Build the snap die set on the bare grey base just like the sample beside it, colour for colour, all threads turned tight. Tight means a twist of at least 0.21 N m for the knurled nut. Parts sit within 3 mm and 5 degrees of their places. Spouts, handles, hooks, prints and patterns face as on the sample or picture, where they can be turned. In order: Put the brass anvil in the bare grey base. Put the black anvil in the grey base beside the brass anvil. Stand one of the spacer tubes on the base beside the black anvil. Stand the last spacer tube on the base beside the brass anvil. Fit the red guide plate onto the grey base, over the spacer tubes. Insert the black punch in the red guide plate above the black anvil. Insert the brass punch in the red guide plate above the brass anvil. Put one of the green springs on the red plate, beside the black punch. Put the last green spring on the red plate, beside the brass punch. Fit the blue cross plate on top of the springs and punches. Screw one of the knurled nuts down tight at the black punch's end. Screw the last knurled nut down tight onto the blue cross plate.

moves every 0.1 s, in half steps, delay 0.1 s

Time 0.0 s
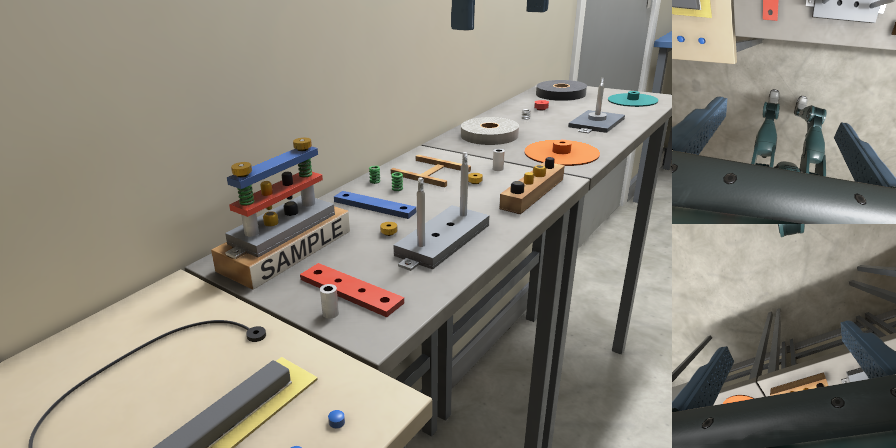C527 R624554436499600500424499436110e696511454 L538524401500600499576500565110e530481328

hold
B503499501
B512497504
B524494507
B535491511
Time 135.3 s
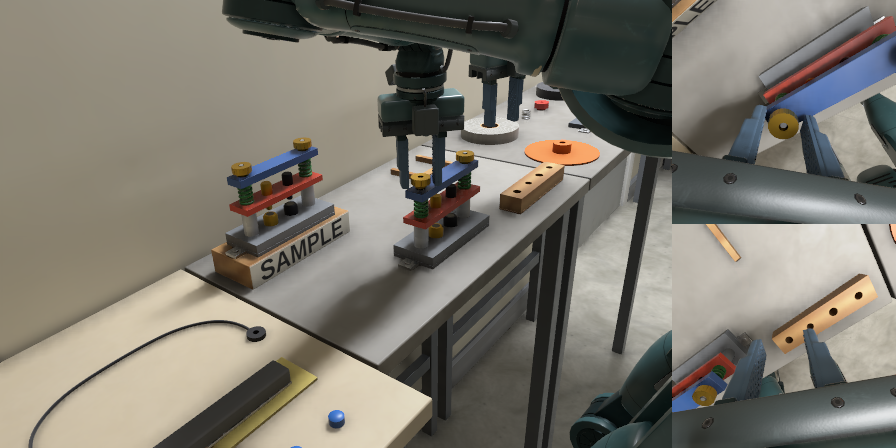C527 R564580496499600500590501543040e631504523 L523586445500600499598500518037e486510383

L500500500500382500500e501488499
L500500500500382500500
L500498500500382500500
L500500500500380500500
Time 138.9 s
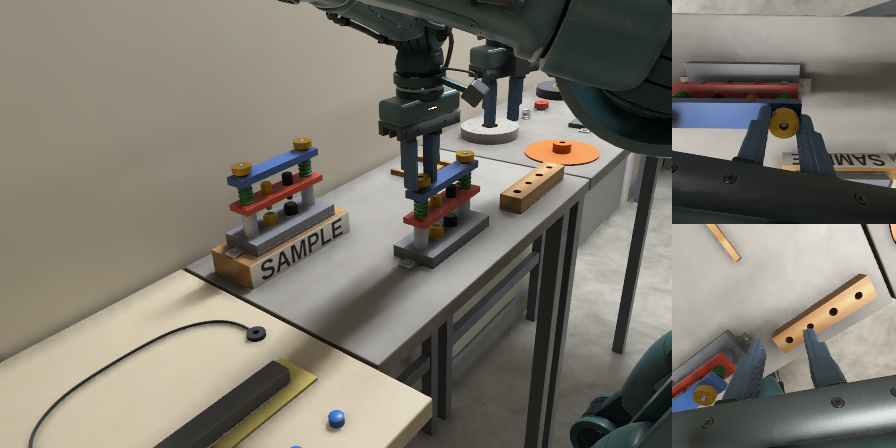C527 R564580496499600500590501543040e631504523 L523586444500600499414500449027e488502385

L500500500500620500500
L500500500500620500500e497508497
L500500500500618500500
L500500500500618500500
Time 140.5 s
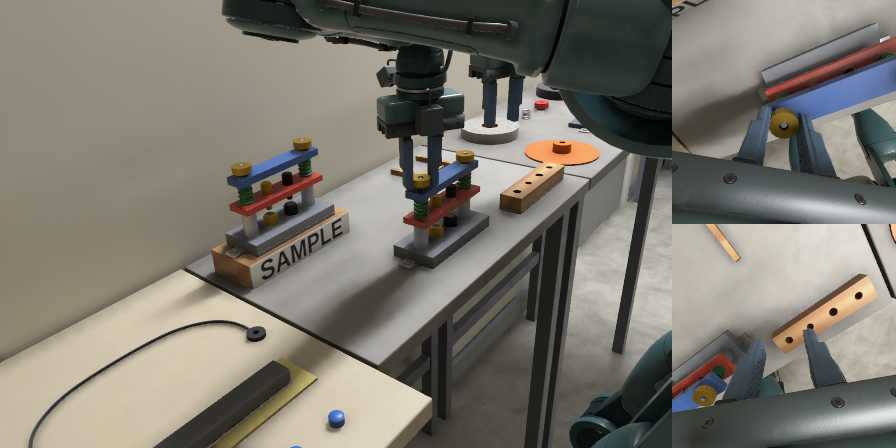C527 R564580496499600500590501543040e631504523 L523586445500600499597500524027e486511383

L501500499500570500500
L500500500500526500500
hold
hold
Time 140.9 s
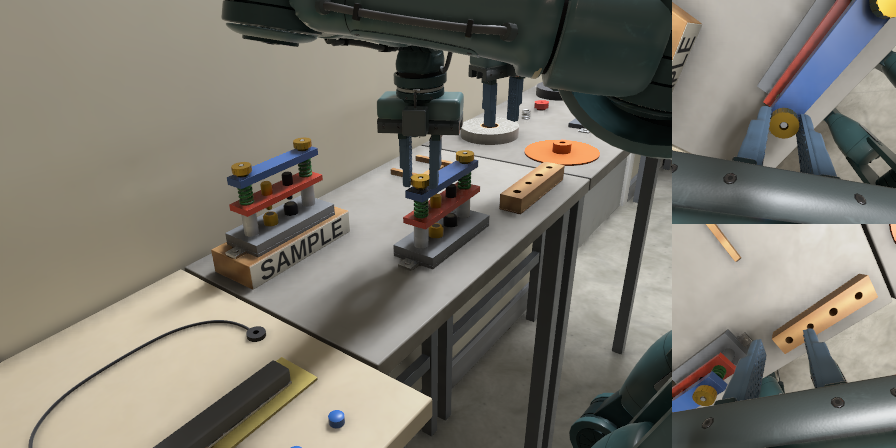C527 R564580496499600500590501543040e631504523 L523586445500600499595500470027e486511383

L501500499500474500510
L501500499500446500509
L500500500500416500500
L499500501500394500500e501492501
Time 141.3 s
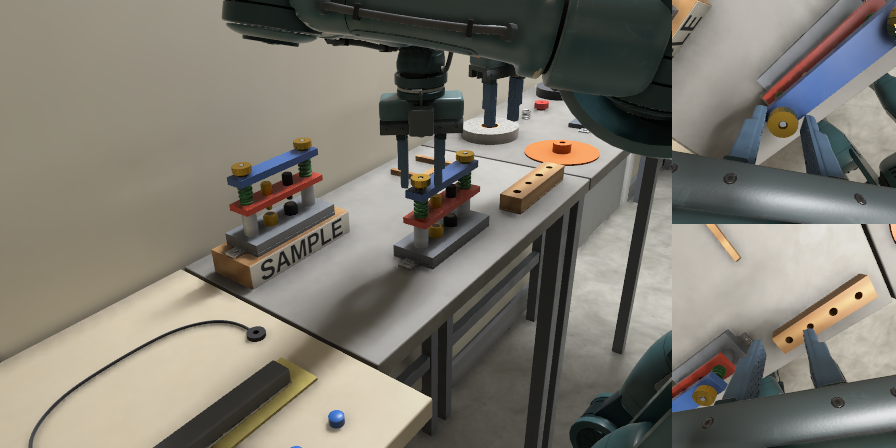C527 R564580496499600500590501543040e631504523 L523586444500600499600500497036e486511383

L499500501500384500500
L500500500500382500500
L500500500500380500500e501488499
L500498500500380500500
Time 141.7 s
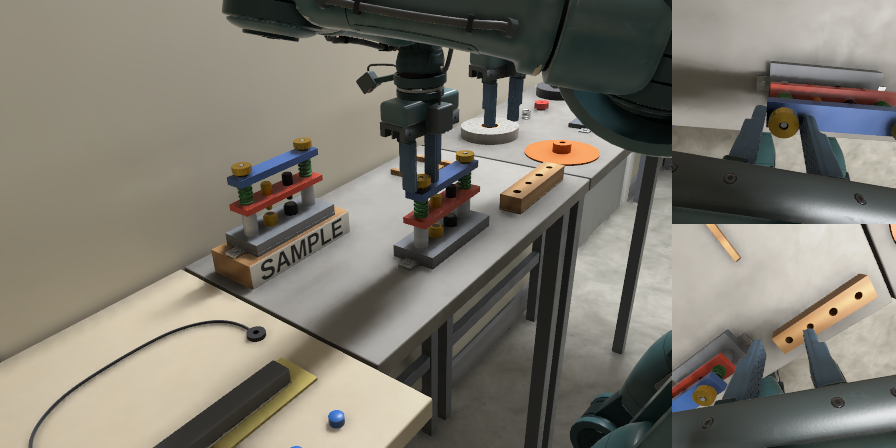C527 R564580496499600500590501543040e631504523 L523586444500600499568501574036e486510383

L500498500500380500500
L500500500500380500500
L500500500500382500500e503490503
L500500500500382500500
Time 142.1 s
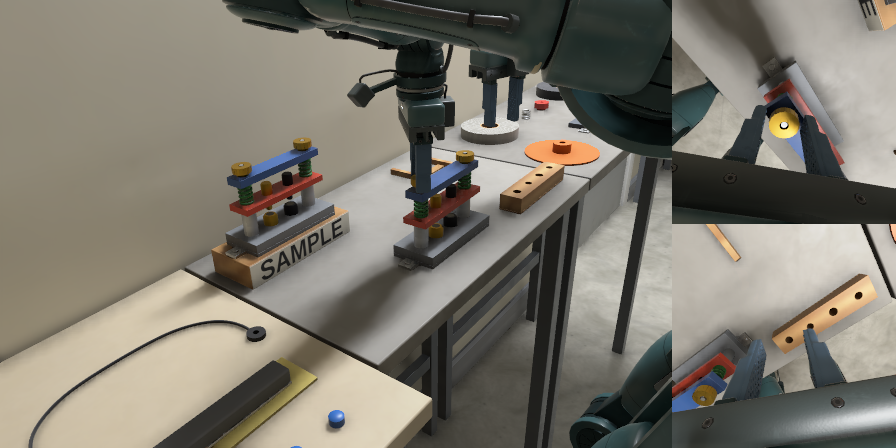C527 R564580496499600500590501543040e631504523 L523586444500600499485501599036e487508384

L500500500500380500500
L500502500500380500500e503488500
L500500500500382500500
L501500499500382500500
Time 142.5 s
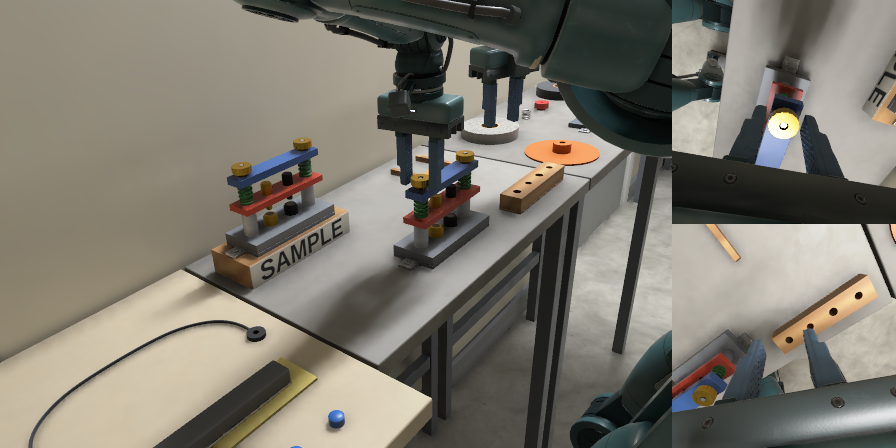C527 R564580496499600500590500543040e631504523 L523586445500600499414501551036e487506384

L501500499500380500500
L500500500500380500500e505484503
L500500500500380500500
L500500500500382500500
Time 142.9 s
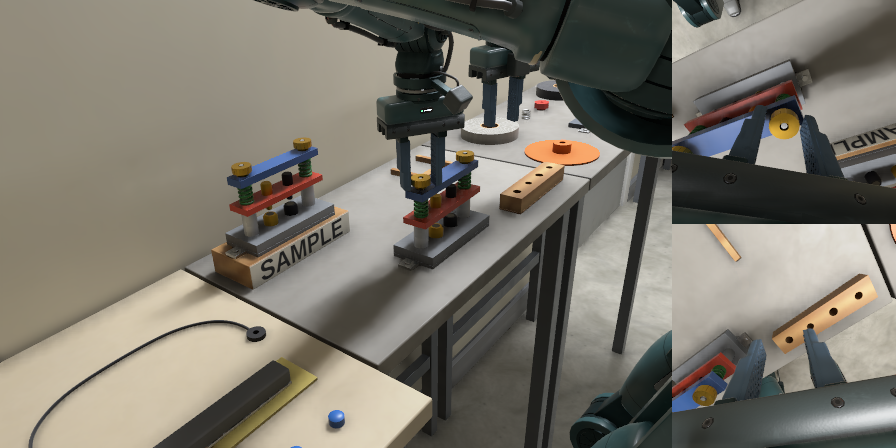C527 R564580496499600500590500543040e631504523 L523586444501600499406500465036e488504384

L500500500500382500500
L500500500500380500500e508482506
L500500500500380500500
L500500500500382500500
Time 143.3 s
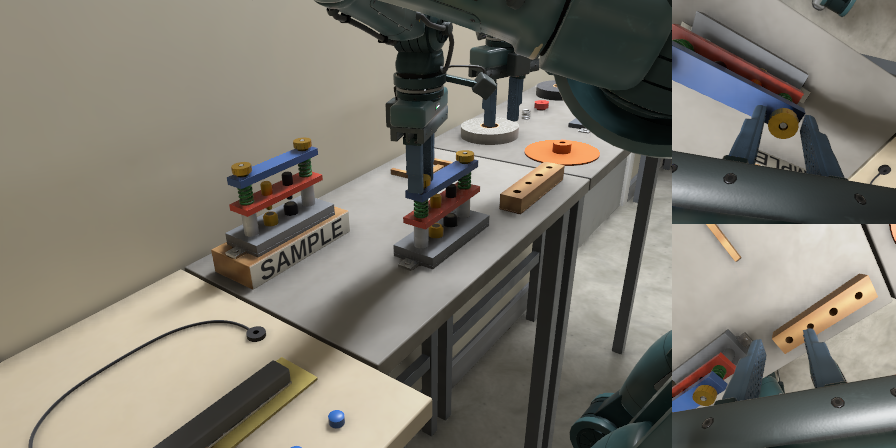C527 R564580496499600500590501543040e631504523 L523586444500600500468500405036e489501385

L500500500499382499500
L500500500499388499500
L500500500500430500500e508486506
L500500500499474501500
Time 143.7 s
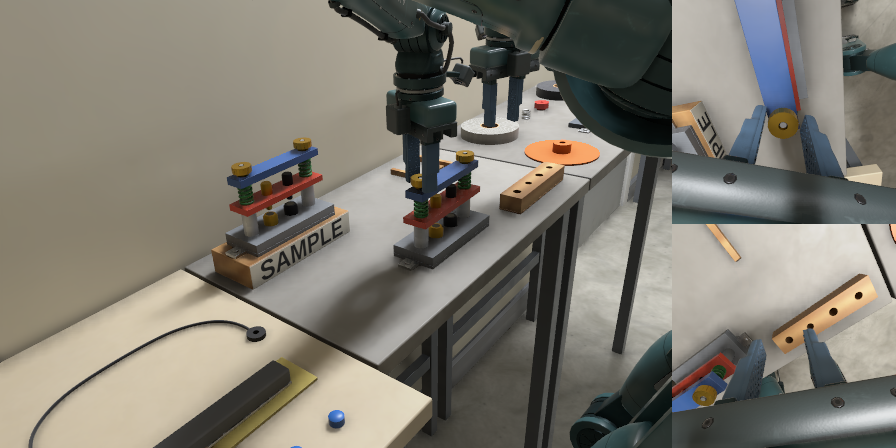C527 R564580496499600500590501543040e631504523 L523586444501600500547499412036e490498386

hold
hold
L500500500501526499464
L500500500501554499500
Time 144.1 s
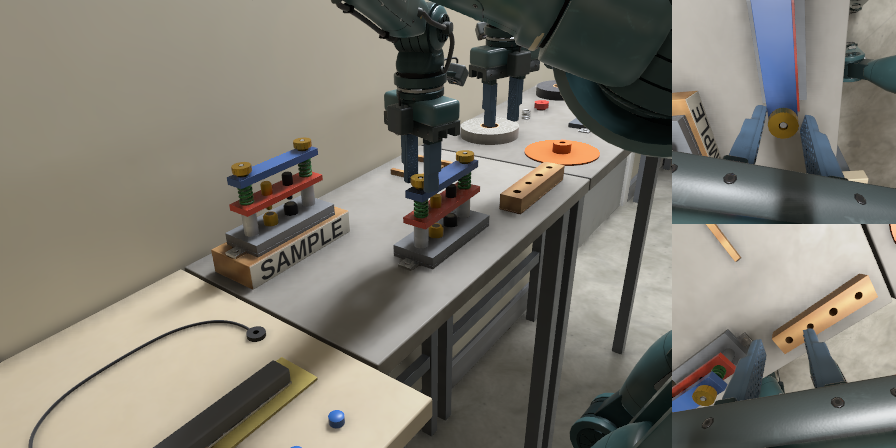C527 R564580496499600500590501543040e631504523 L523586444500600499550499413036e491497387

L500500500500584500500
L500500500499606501500
L500500500500616500500
L500500500500620500500e495512497
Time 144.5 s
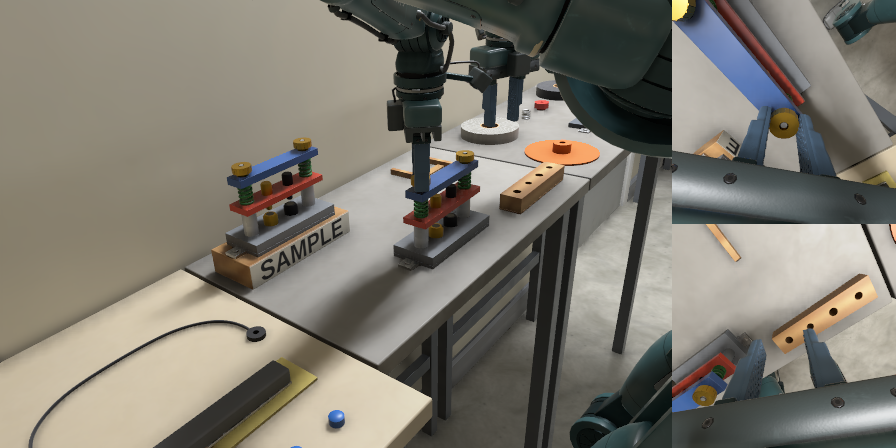C527 R564580496499600500590501543040e631504523 L523586445500600499485499401027e490500386

L500500500500620500500
L500500500500620500500
L500500500501620499500e496510496
L500500500501618499500
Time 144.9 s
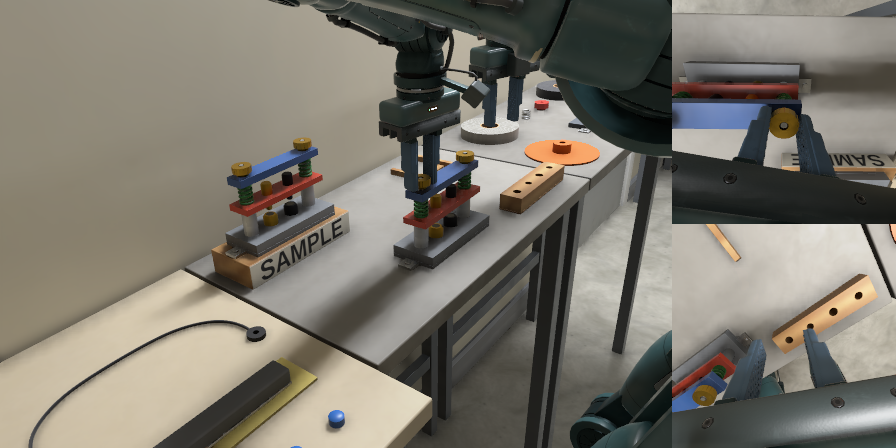C527 R564580496499600500590501543040e631504523 L523586444500600499414500449027e488503385

L500500500500618500500
L500500500500620500500
L500500500500620500500
L500500500500620500500e497506497
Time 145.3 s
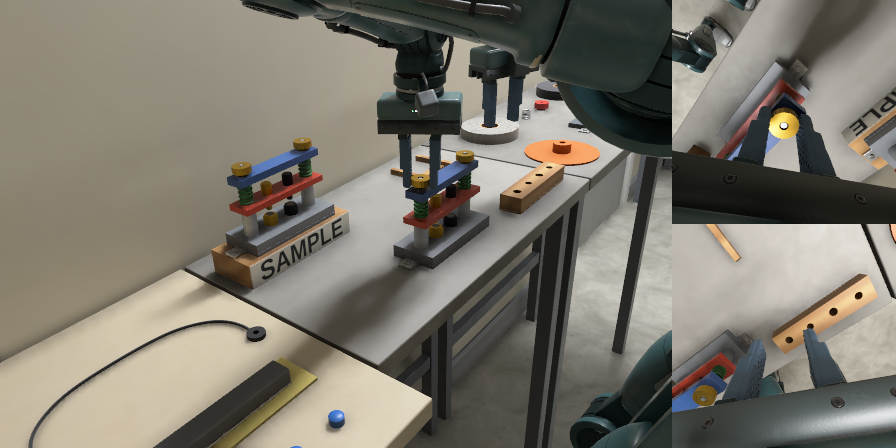C527 R564580496499600500590501543040e631504523 L523586444500600499406501535027e487505384

L500500500500618500500
L500500500500618500500
L500500500501620499500e497508497
L501500499501620499500
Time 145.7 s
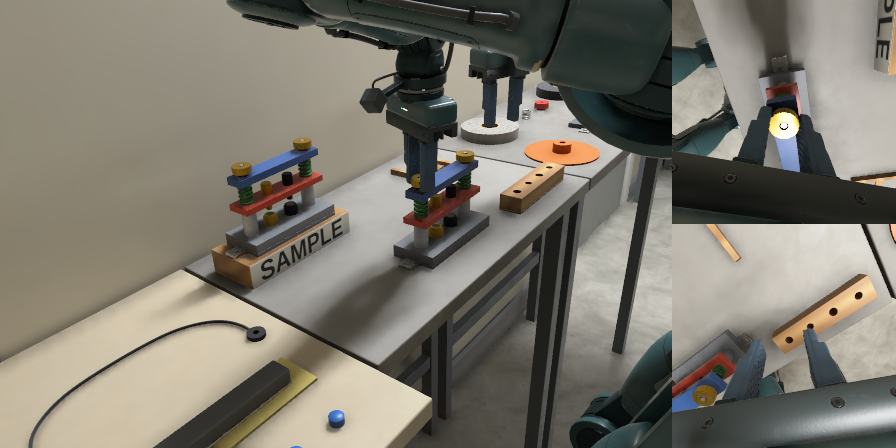C527 R564580496499600500590501543040e631504523 L523586444500600499467501595027e487508384

L501500499500620500500
L501500499500620500500
L501500499500618500500e499504499
L501500499500618500500
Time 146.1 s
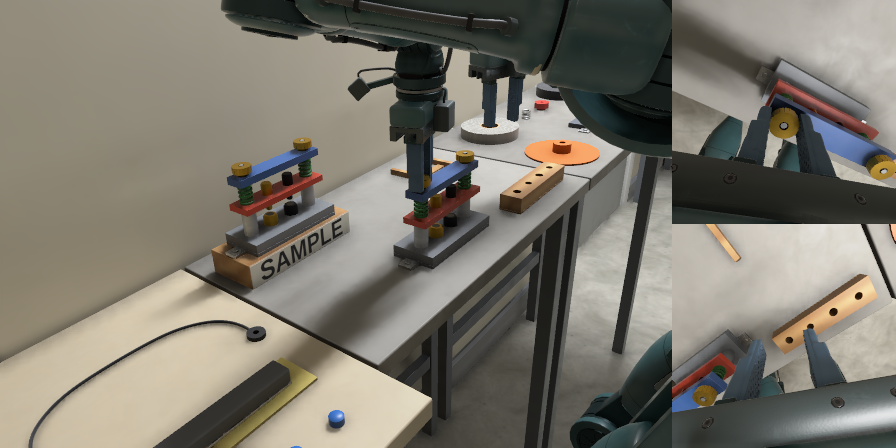C527 R564580496499600500590501543040e631504523 L523586445500600499553500585027e486510383

L501500499500620500500
L501500499500620500500
L501500499500620500500e500502500
L501500499500612500500
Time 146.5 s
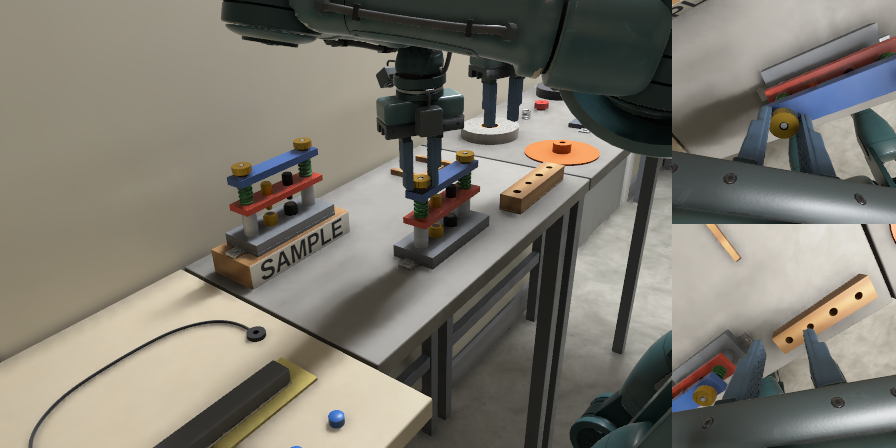C527 R564580496499600500590500543040e631504523 L523586445500600500599500512027e486511383

L501500499500570500500
L500500500500526500500
hold
hold
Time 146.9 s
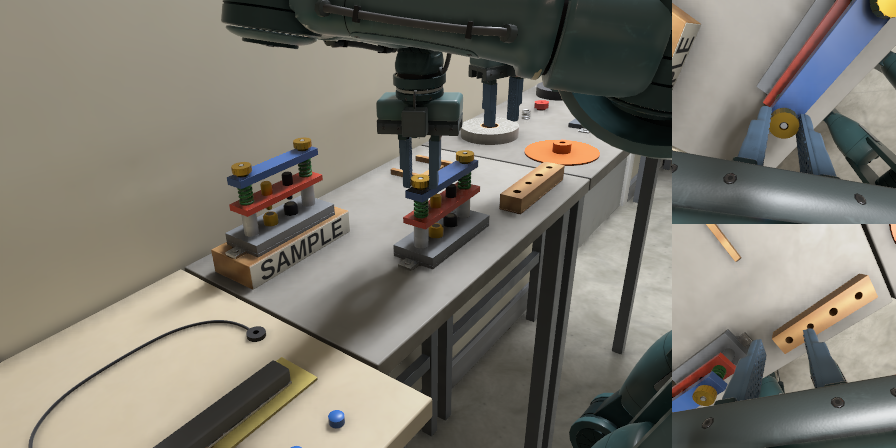C527 R564580496499600500590501543040e631504523 L523586445501600499595499470027e486512383

L501500499500476500510
L501500499500450500500
L500500500500422500500
L499500501500400500500e503490503
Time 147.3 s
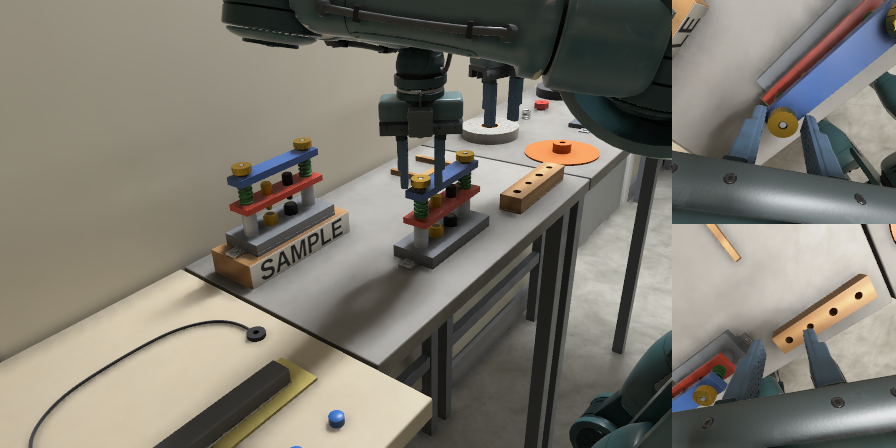C527 R564580496499600500590501543040e631504523 L524586444501600499600499495037e486512383

L499500501500392500500
L500500500500390500500
L500500500500390500500
L500498500500390500500e504490504
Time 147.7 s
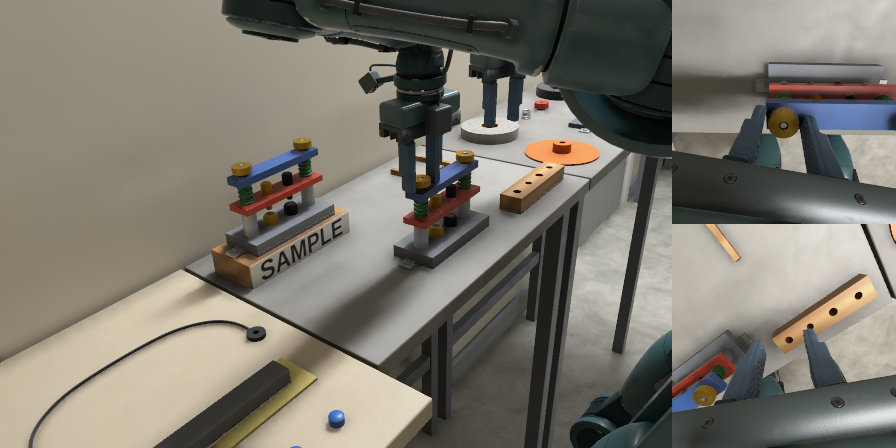C527 R564580496499600500590501543040e631504523 L523587444500600500573500568037e486510383

L500498500500390500500
L500500500500388500500
L500502500499388499500e501492501
L500500500500390500500
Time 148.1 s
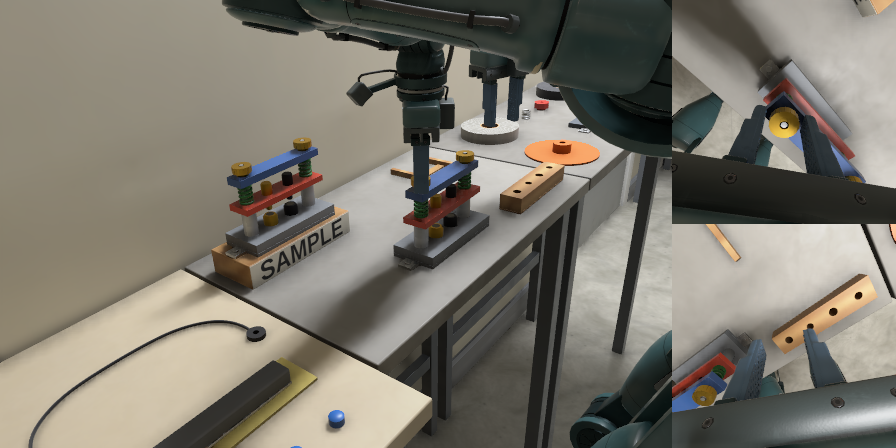C527 R564580496499600500590501543040e631504523 L523586444500600499499501600037e486509383

L500500500500390500500
L501500499500390500500e503490500
L500500500500390500500
L500500500500390500500
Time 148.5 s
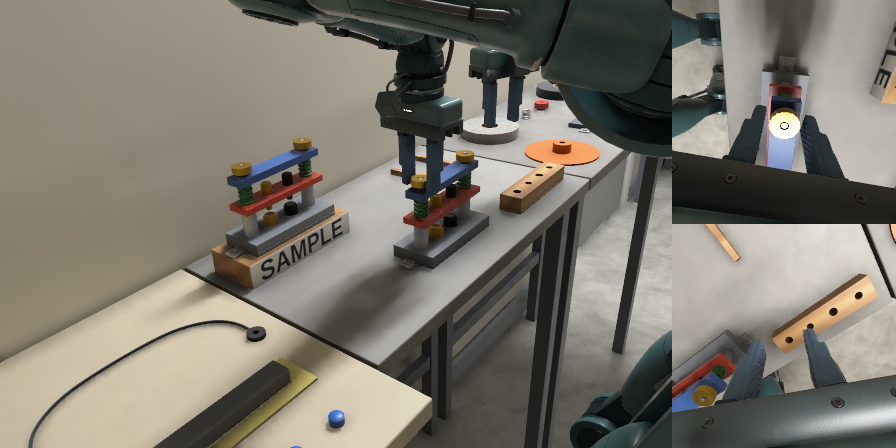C527 R564580496499600500590500543040e631504523 L523586444500600499426501568037e487507384

L500500500500388500500e501486499
L500500500500388500500
L500500500500390500500
L500500500500390500500
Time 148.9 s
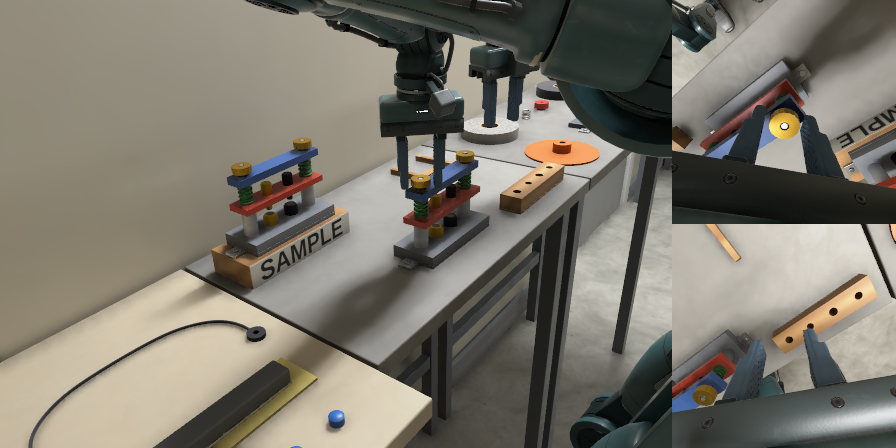C527 R564580496499600500590501543040e631504523 L523586444500600499400500491037e488505384

L500500500500390500500e505486503
L500500500500390500500
L500500500500390500500
L500500500500388500500
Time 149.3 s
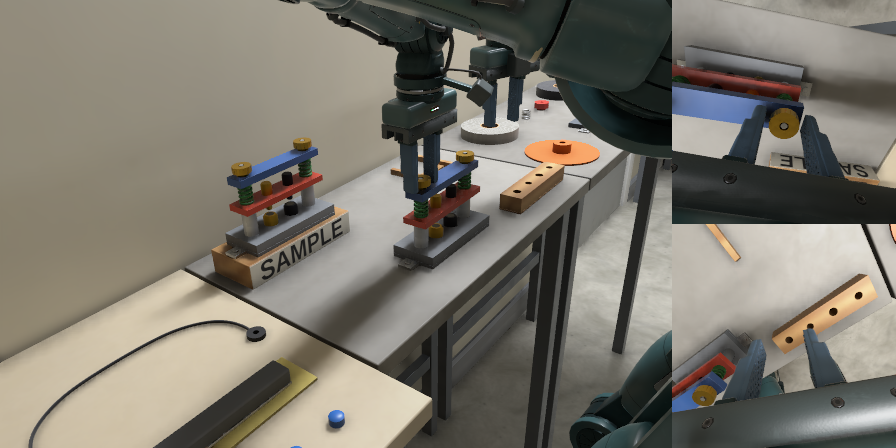C527 R564580496499600500590501543040e631504523 L523586445500600500438500421037e489502385

L500500500500390500500e507484505
L500500500500390500500
L500498500500390500500
L500500500499396499500
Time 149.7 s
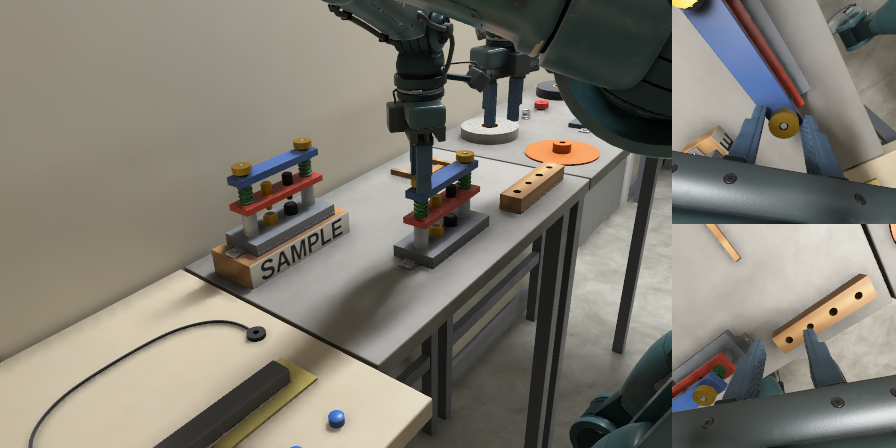C527 R564580496499600500590501543040e631504523 L523586444500600500516500401037e490499386

L500500500499434499500
L500500500
hold
hold
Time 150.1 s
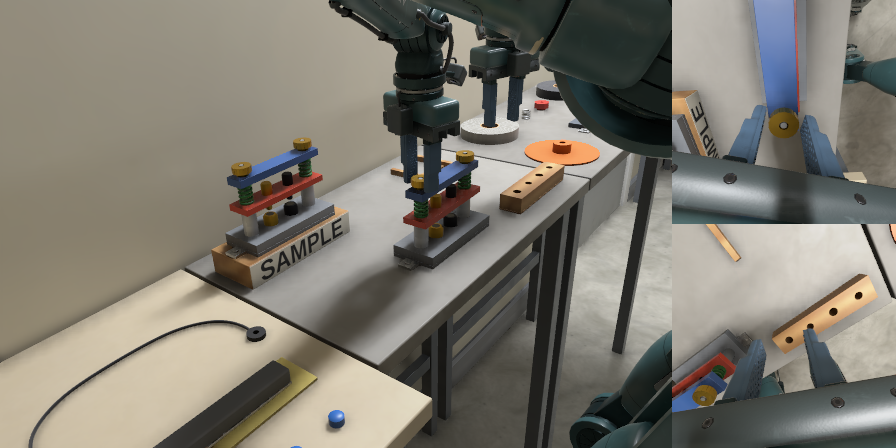C527 R564580496499600500590501543040e631504523 L523586444501600499553499415037e490498386

hold
L500500500500524500464
L500500500501552501500e500500500
L500500500501584501500
L501500499500608500500
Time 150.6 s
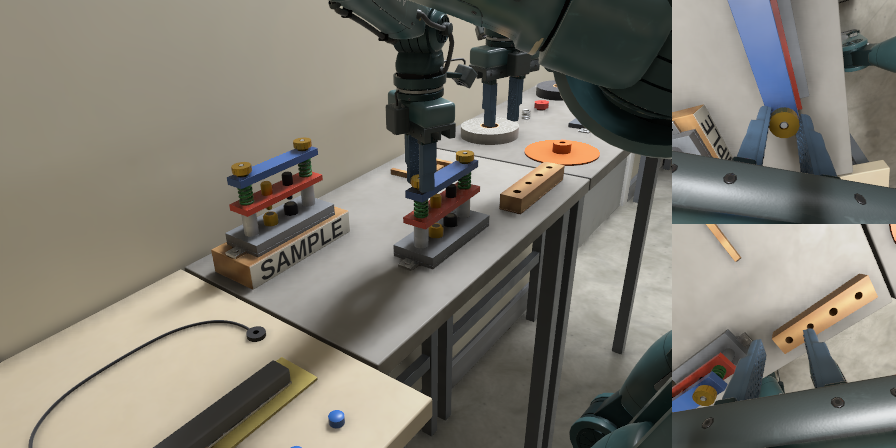C527 R564580496499600500590501543040e631504523 L523586445500600500529500404027e490498386

L501500499499618499500
L501500499500618500500
L500500500500618500500e496510498
L500500500500620500500
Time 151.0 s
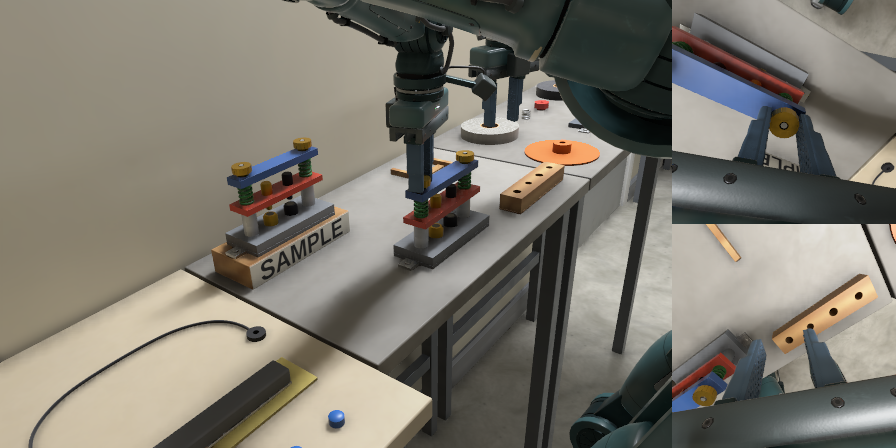C527 R564580496499600500590501543040e631504523 L523586445500600499446500416027e489502385

L500500500500620500500
L501500499500620500500
L501500499500620500500e497508497
L501500499500620500500
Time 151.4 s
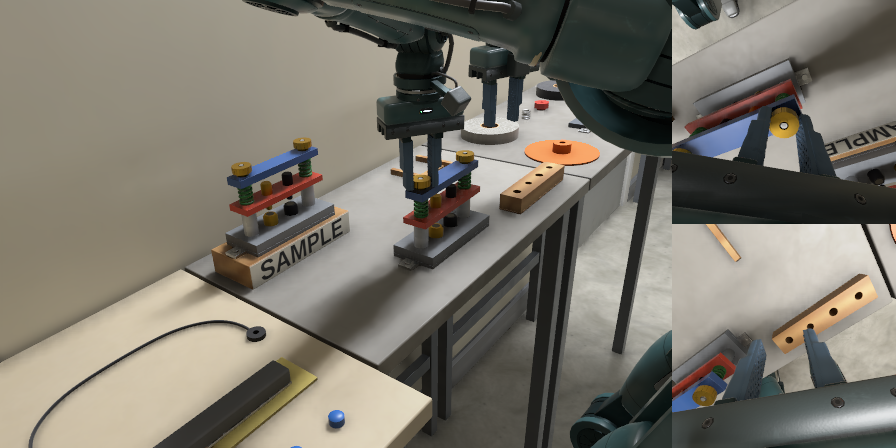C527 R564580496499600500590501543040e631504523 L523586445500600499402500479027e488505384

L500500500500620500500
L500500500500618500500
L500500500500618500500e497504497
L500500500500620500500
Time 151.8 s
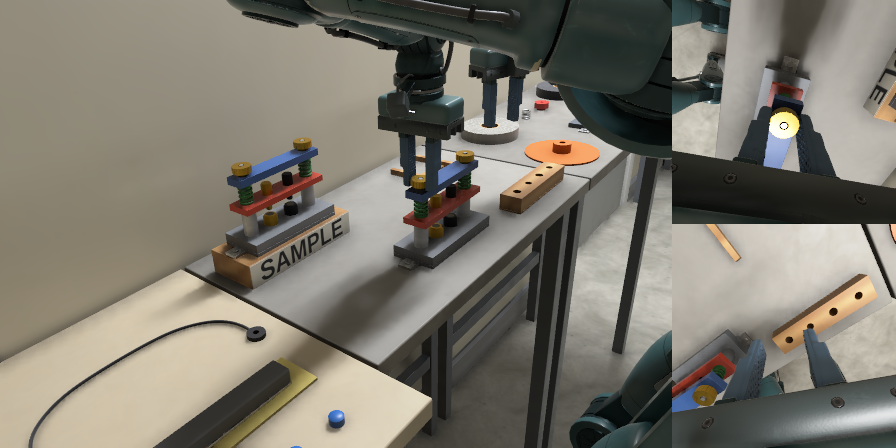C527 R564580496499600500590501543040e631504523 L523586445500600499422501562027e487507384

L500500500500620500500
L500500500500620500500
L500500500500620500500e497504497
L500500500500620500500
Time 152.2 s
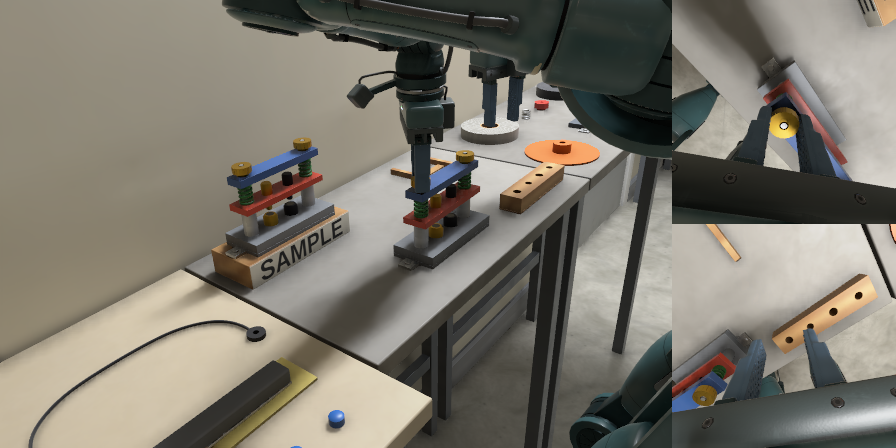C527 R564580496499600500590501543040e631504523 L523587445500600499511501599027e486509384

L500500500500620500500
L500500500500620500500
L500500500500620500500e499502499
L500500500500618500500
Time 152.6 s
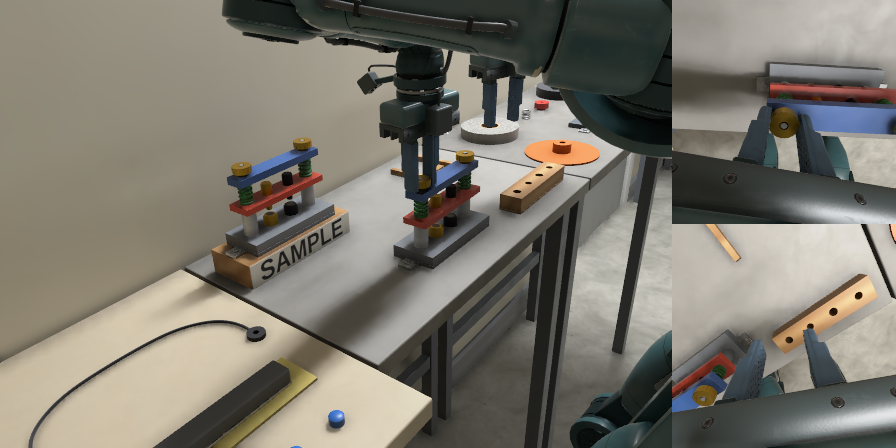C527 R564580496499600500590501543040e631504523 L523587444500600499584500554027e486511383

L500500500500618500500
L500500500500612500500
L500500500500570500500
L500500500500526500500
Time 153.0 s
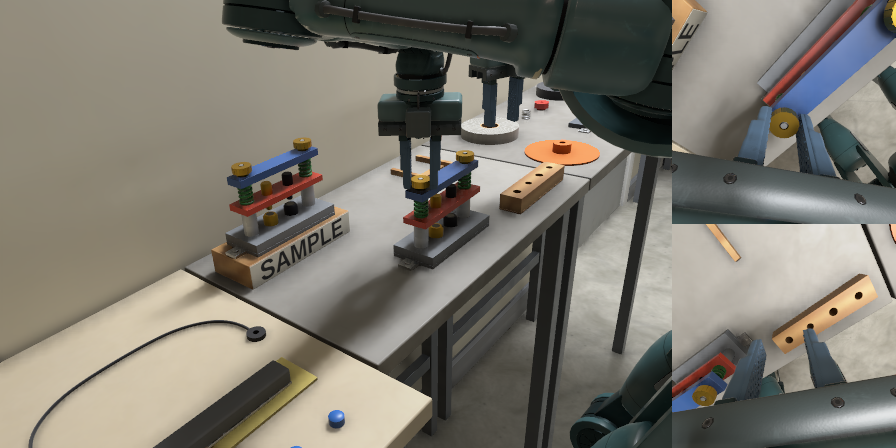C527 R564580496499600500590501543040e631504523 L523587444500600499597500476027e486512383

hold
hold
L500500500500476500510e503492503
L500500500500450500500
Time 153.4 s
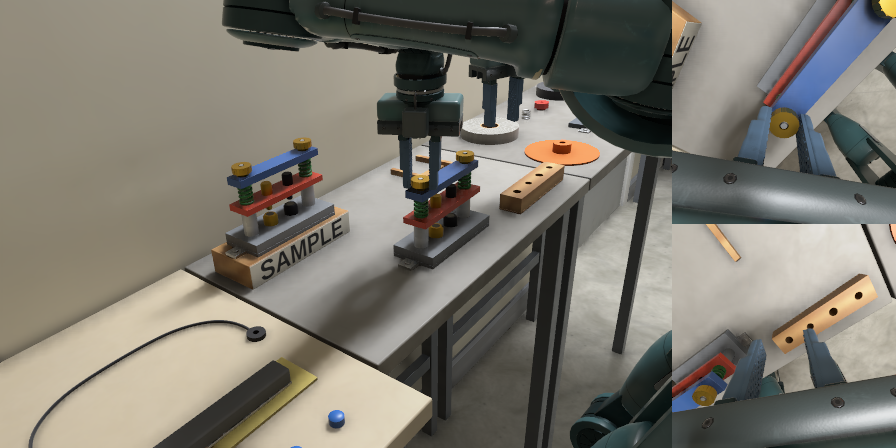C527 R564580496499600500590501543040e631504523 L523587444500600499596500473026e486512383

L500500500500422500500
L501500499500402500500
L500500500500392500500e503492503
L500500500500388500500
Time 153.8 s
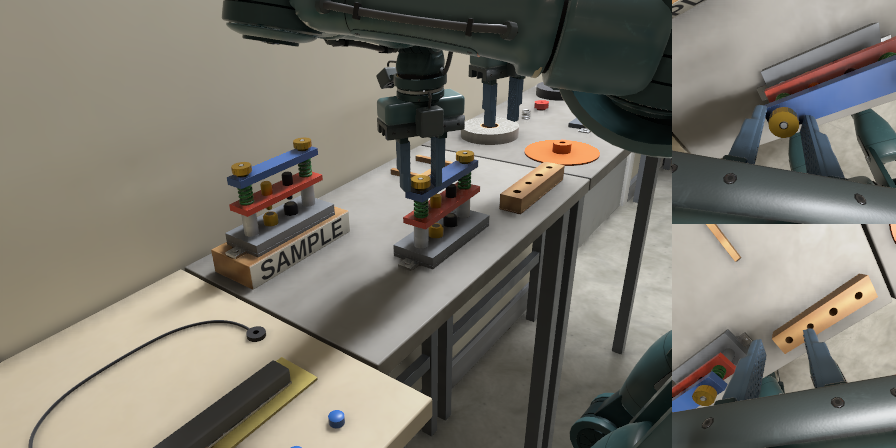C527 R564580496499600500590500543040e631504523 L523587444500600499594500533037e486511383

L500500500500388500500
L500500500500390500500e500490497
L500500500500390500500
L500500500500390500500
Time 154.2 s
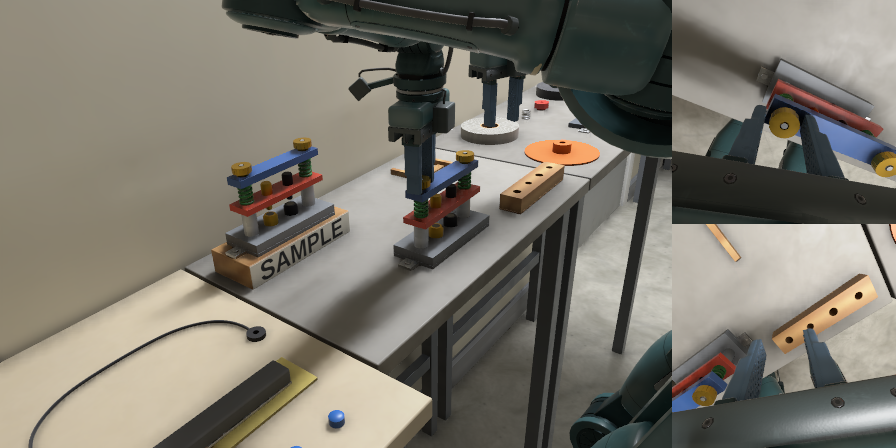C527 R564580496499600500590500543040e631504523 L523587444500600499539501592037e486509383

L500500500500388500500
L500500500500388500500e503490503
L500500500500390500500
L500500500500390500500
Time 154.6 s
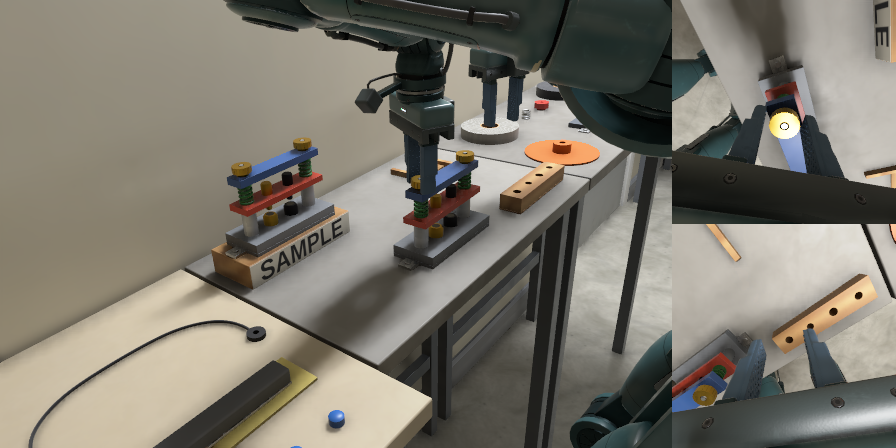C527 R564580496499600500590501543040e631504523 L523587444500600499468501595037e487508384

L500500500500388500500e503490500
L500500500500388500500
L500500500500390500500
L500500500500390500500
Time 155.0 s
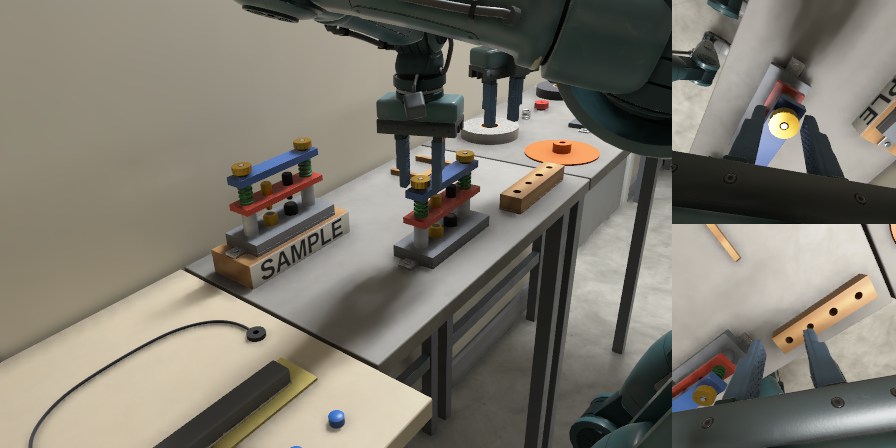C527 R564580496499600500590501543040e631504523 L523587444501600499405501531037e487506384

L500500500500388500500e504484502
L500500500500388500500
L500500500500390500500
L500500500500390500500
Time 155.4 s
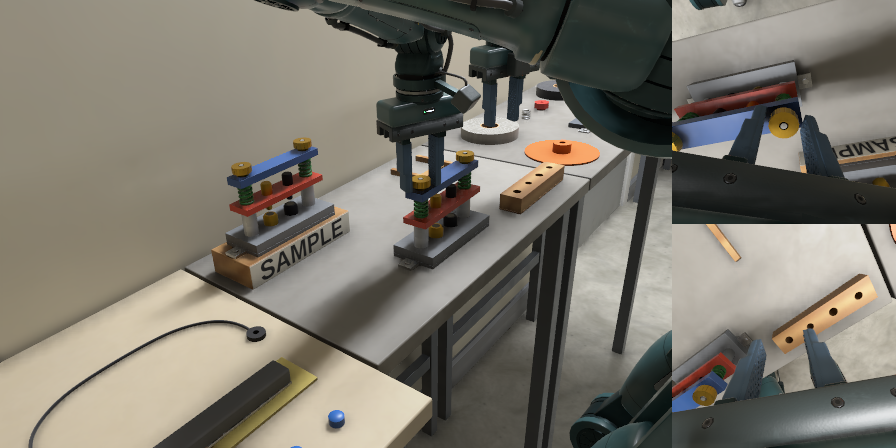C527 R564580496499600500590501543040e631504523 L523587444501600499413500451037e488504384

L500500500500390500500
L501500499500390500500e508484506
L501500499500388500500
L500500500500388500500
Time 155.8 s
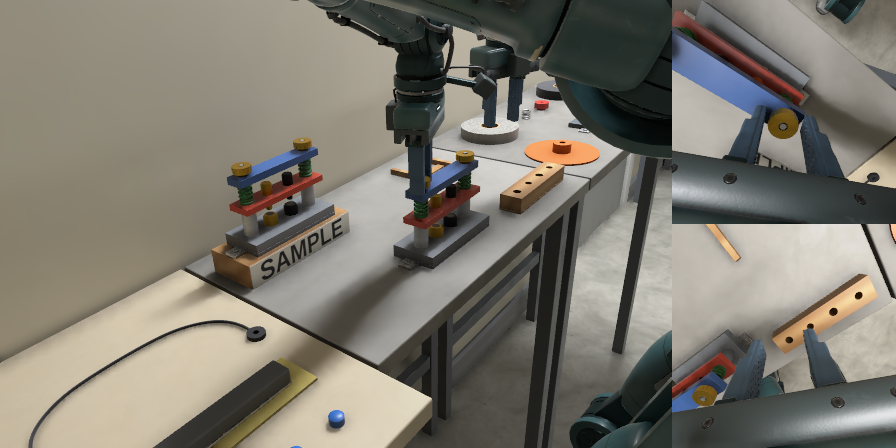C527 R564580496499600500590500543040e631504523 L523587444500600500477500403037e489502385

L499500501499390499500
L499500501499398499500e508484506
L500500500500434500500
hold
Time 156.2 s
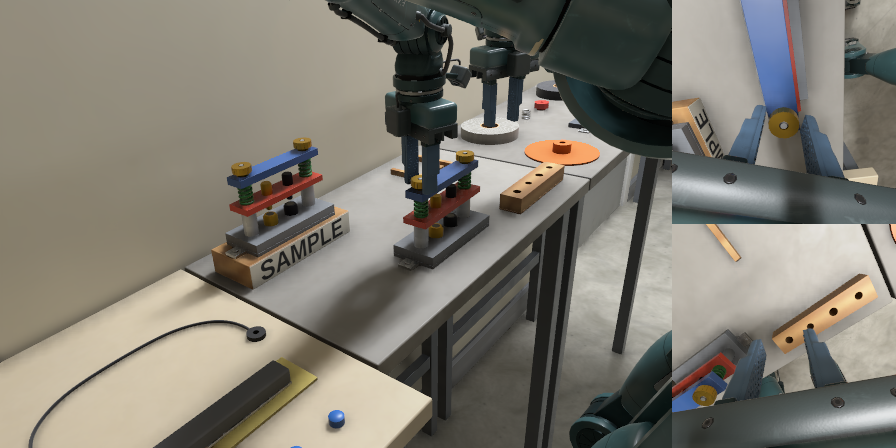C527 R564580496499600500590500543040e631504523 L523587445501600500551499414037e490499386

hold
hold
L500500500500524500464
L500500500500552500500
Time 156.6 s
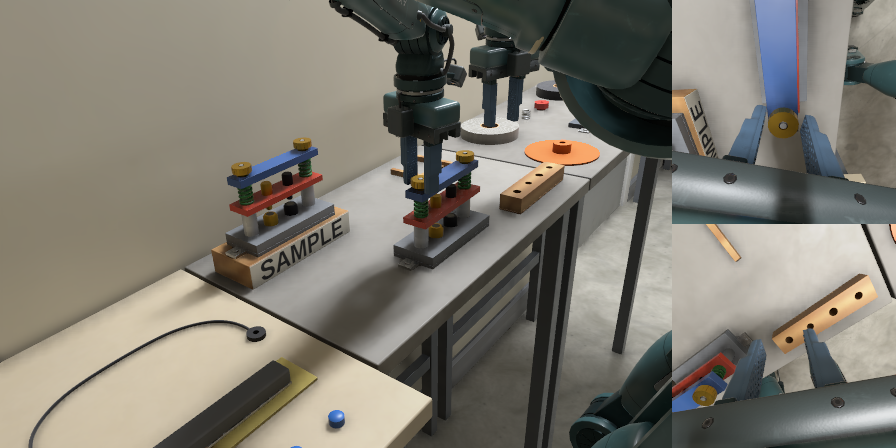C527 R564580496499600500590501543040e631504523 L523587444500600500553500415037e491498386

L500500500500582500500
L501500499500604500500
L501500499500614500500
L501500499500616500500e496510498
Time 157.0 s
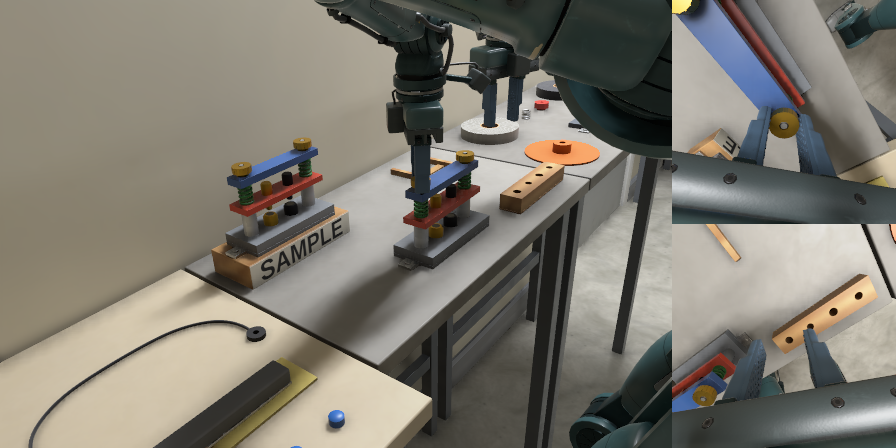C527 R564580496499600500590501543040e631504523 L523587445500600500490500400027e489501385

L500500500500618500500
L501500499500618500500
L501500499500616500500
L501500499500616500500e499510501
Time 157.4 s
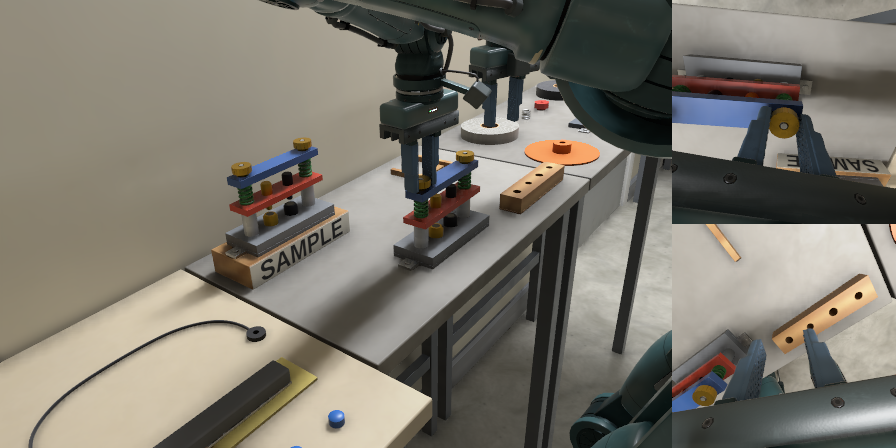C527 R564580496499600500590501543040e631504523 L523587445501600499418500443027e488503385

L501500499500618500500
L500500500500618500500
L500500500500616500500e496506496
L500500500500616500500
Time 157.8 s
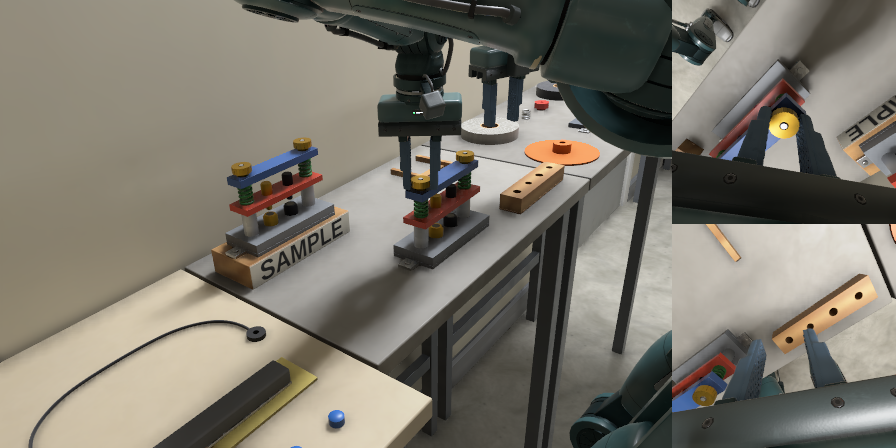C527 R564580496499600500590501543040e631504523 L523587445500600499404501526027e487506384

L500500500500618500500
L500500500500618500500
L500500500500616500500e497504497
L500500500501616499500
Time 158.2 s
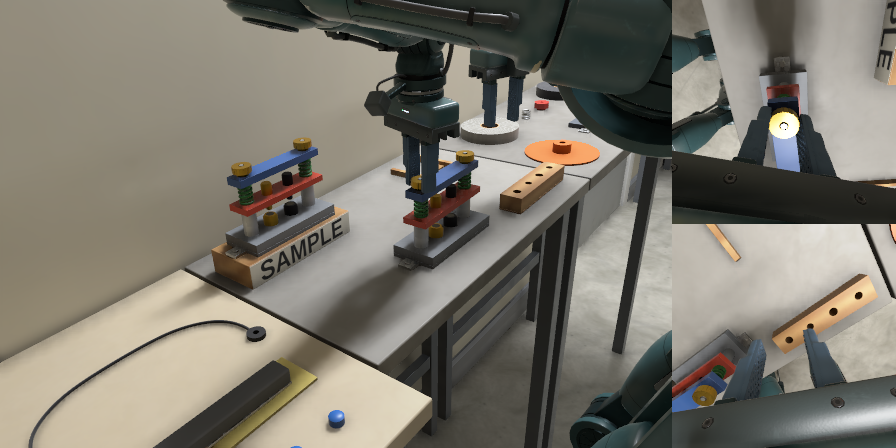C527 R564580496499600500590501543040e631504523 L523587445500600499458501591027e487508384

L500500500500618500500
L500500500500618500500
L500500500500618500500e499502499
L500500500500610500500
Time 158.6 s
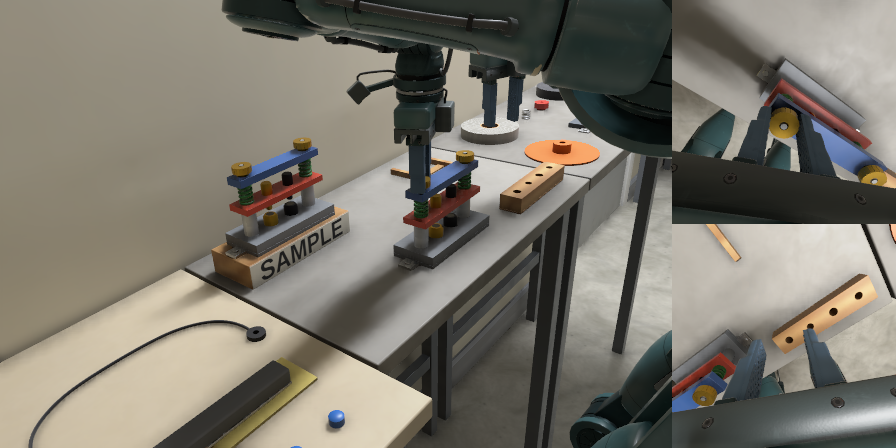C527 R564580496499600500590501543040e631504523 L523587445500600499542501591028e486510383

L501500499500570500500
L501500499500526500500
L500500500
L500500500500502500500
